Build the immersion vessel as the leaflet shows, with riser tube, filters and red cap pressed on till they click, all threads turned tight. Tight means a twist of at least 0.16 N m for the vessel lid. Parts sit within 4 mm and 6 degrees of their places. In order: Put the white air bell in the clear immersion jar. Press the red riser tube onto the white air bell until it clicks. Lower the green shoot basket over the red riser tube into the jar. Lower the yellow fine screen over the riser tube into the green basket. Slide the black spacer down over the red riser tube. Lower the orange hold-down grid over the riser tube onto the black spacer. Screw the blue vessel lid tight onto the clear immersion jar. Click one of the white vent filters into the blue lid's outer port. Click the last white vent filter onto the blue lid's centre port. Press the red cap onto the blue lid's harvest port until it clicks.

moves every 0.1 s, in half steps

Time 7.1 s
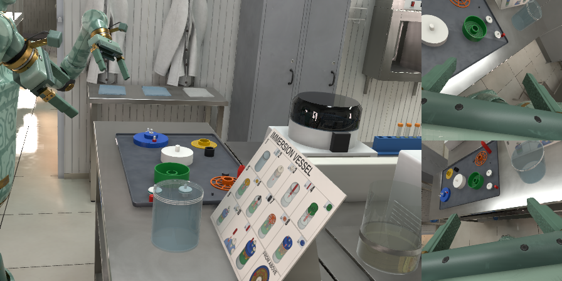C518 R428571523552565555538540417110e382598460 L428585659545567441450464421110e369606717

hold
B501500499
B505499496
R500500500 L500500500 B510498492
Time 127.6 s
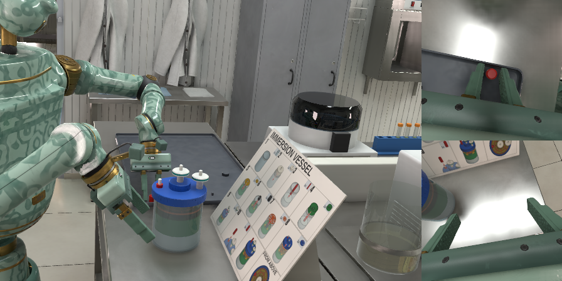C518 R479621478563577513521500402110e387616445 L472656578514586451404500473015e452599676

hold
hold
L500488500
L500468500500498500500
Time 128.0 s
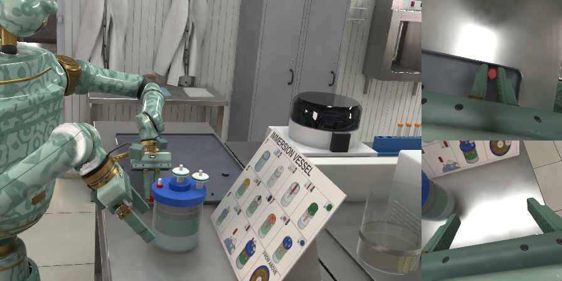C518 R479621478563577513521500402110e387616445 L472654578514586451404500473015e452599676

L501442498500492500500
L503420497500482500500
L505408495500472500500
L507400490500466500500e522454479
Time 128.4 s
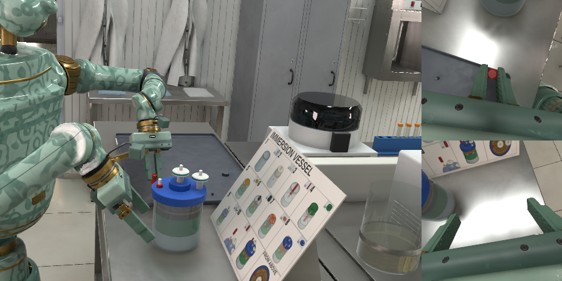C518 R479621478563577513521500402110e387616445 L473637577521586453409500459015e454593675

L509396482500464500500
L513400475501464498500
L516410467501462498500
L518418457500462500500
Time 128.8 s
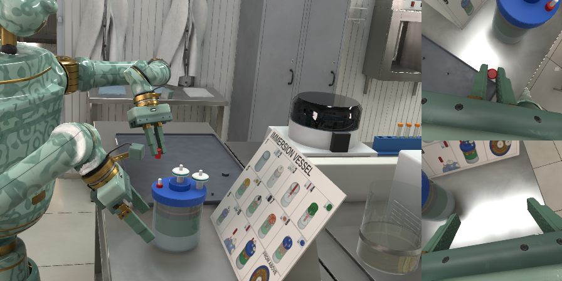C518 R479621478563577513521500402110e387616445 L475616571533586461424500435015e461582666

L519428447500462500500
L521438439501462498500
L524450430501462498500
L527462420501464498500
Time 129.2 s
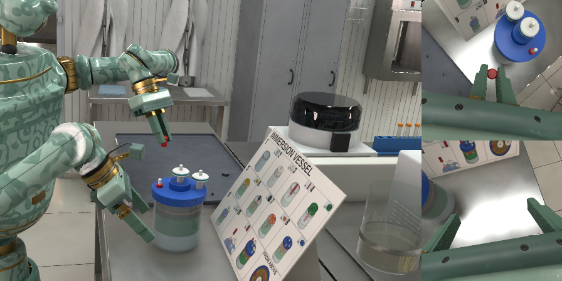C518 R479621478563577513521500402110e387616445 L480604558543586472445500417015e468571646

L525474418501466498500
L523484427499472498500
L514492450498484499500
L506498479498494499500
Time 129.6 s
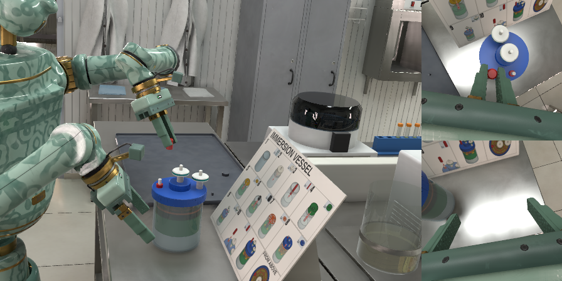C518 R479621478563577513521500402110e387616445 L484601544547586480460500408015e470565627

hold
hold
hold
L494500476
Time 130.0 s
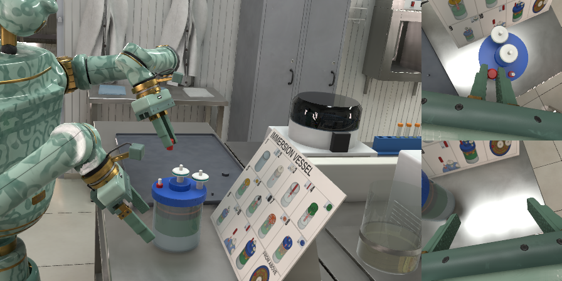C518 R479621478563577513521500402110e387616445 L484601544547586479460500408015e470565626

L489500451
L483500437
L483504437
L488520455
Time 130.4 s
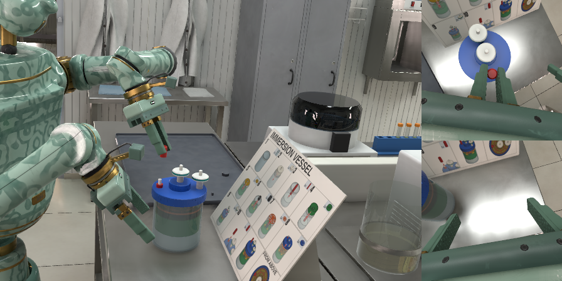C518 R479621478563577513521500402110e387616445 L481602531547586480460500408015e469564614

L494538477
L497550495
L498554499e504522499
L498542501e502510501
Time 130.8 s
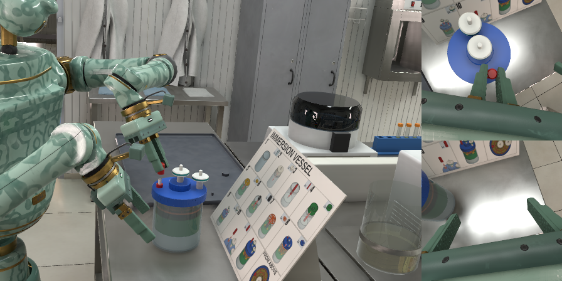C518 R479621478563577513521500402110e387616445 L481613529547586479460500408015e469569611

L498530501e501506502
L498524501e501506502
L499522502e502510501
L500524500
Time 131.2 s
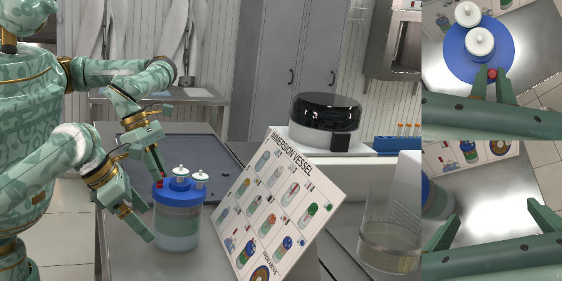C518 R479621478563577513521500402110e387616445 L481618529547586479460500409015e469571611

L500522500
L499528502
L499536502
L500538500
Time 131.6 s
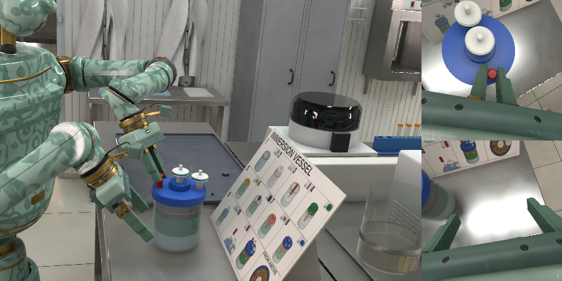C518 R479621479563577513521500402110e387616445 L480619529549584478460499408015e470572612

hold
hold
hold
L500526500
L500516500
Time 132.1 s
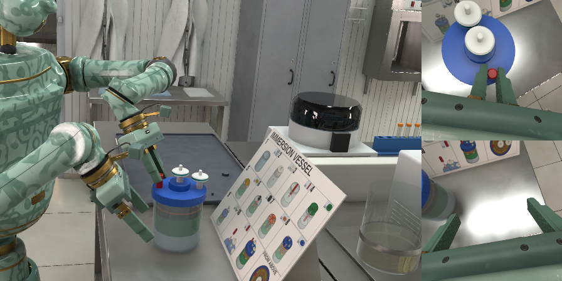C518 R479621479563577513521500402110e387617445 L481619529549584478460500408015e470572612

R502500499 L500504500
L500496500
L500494500
hold
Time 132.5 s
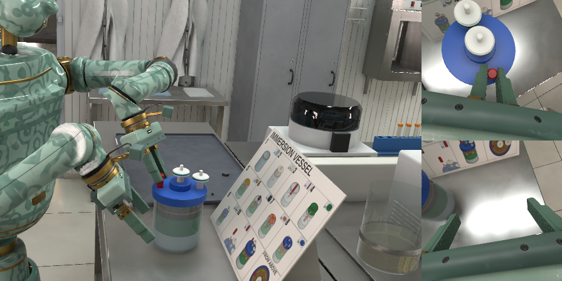C518 R479621478563577513521500402110e387617445 L481619529547586479460500408015e469571611

hold
L498496501502500501517
hold
L498498501
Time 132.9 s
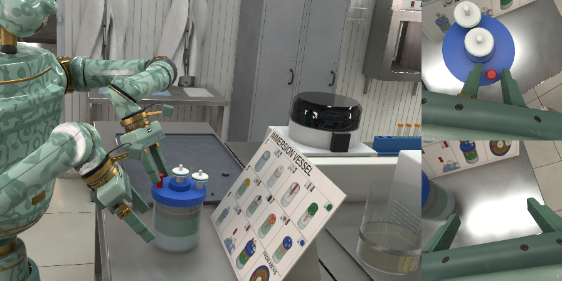C518 R479621478563577513521500402110e387616445 L481618529547586480460500409032e469571611

hold
L499496502
L499476502
L500452500
L499430502
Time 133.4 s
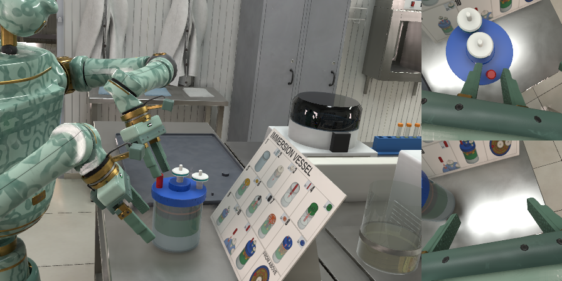C518 R479621478563577513521500402110e387616445 L481613529547586480460500408032e469568611

L496420505500502500500
L492428521500510500500
L490450537500520500500
L485472552498528499500
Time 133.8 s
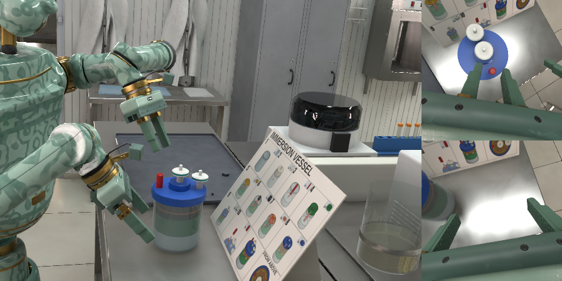C518 R479621478563577513521500402110e387616445 L479599533546586476453500412032e468560617

L483486562499532498500
L479494567501534498500
L477494568500536500500
L479496567500534500500
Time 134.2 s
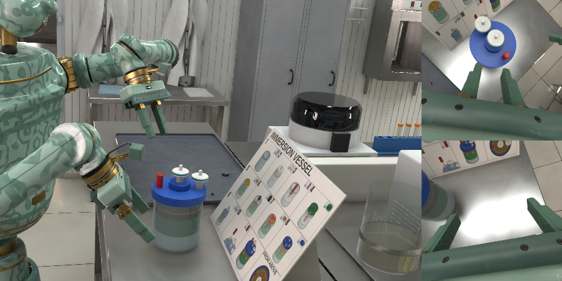C518 R479621478563577513521500402110e387617445 L475596547540585464433500426032e468563636

L478496569500534500500
L479496567499534502500
L479496567499536502500
L481498561500532500500
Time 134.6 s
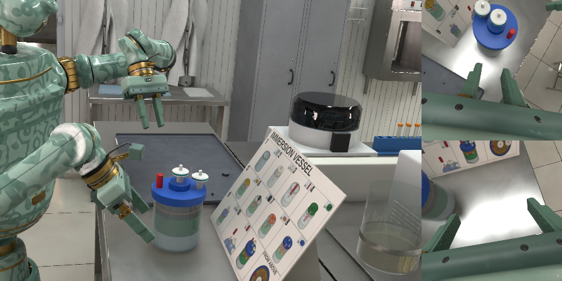C518 R479621478563577513521500402110e387617445 L471595561529584455416500446032e465568655

L481498553500526500500
L487498530500516500500
L495498509
L500500500
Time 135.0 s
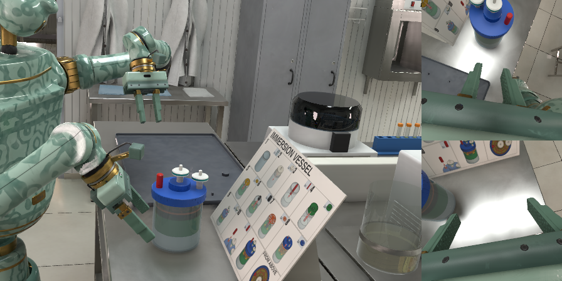C518 R479621478563577513521500402110e387617445 L469595569524584451410501457032e461570664

hold
hold
hold
hold
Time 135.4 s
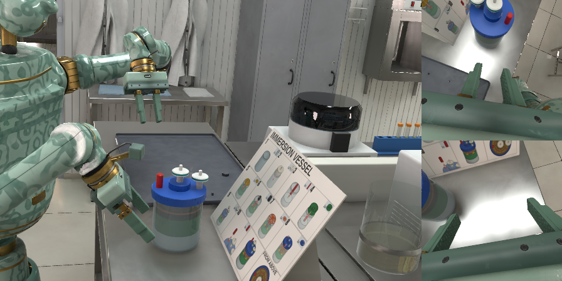C518 R479621478563577513521500402110e387616445 L469595569524584451410501457032e461570664

hold
hold
hold
hold
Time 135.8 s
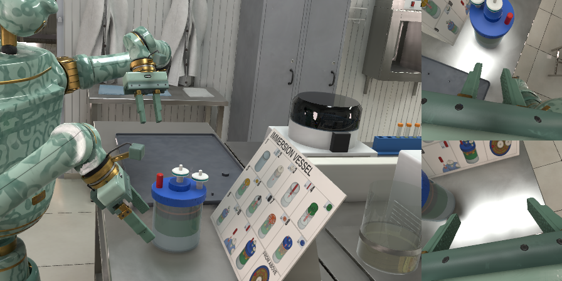C518 R479621478563577513521500402110e387616445 L469595569524584451410501457032e461570664

hold
hold
hold
hold
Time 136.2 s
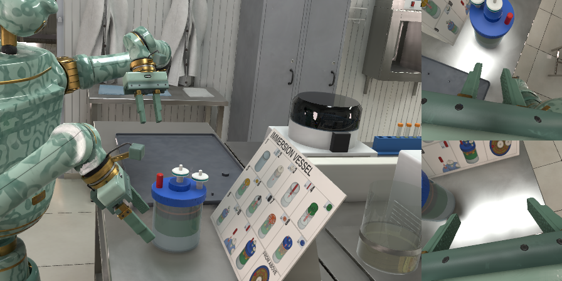C518 R479621478563577513521500402110e387616445 L469595568524584451410501457032e461570664

done
